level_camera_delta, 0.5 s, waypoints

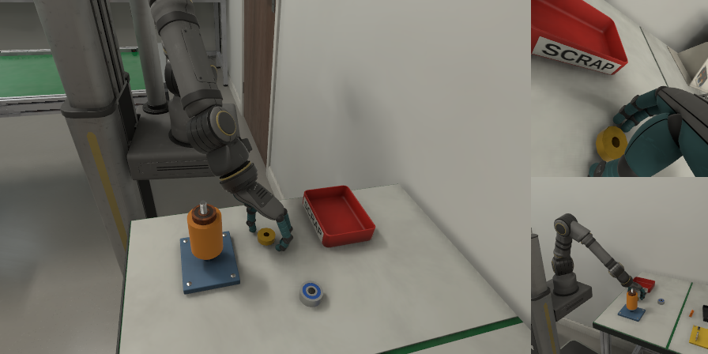R 23 453 414, 0 100 0, 84 0 -54, 49, tips 13 9 105, 18 70 105, 3 71 105. Camera 467, 3 61 79, 100 -4 0

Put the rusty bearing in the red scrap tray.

R475381491527550472501t500499500i500500500m500500500
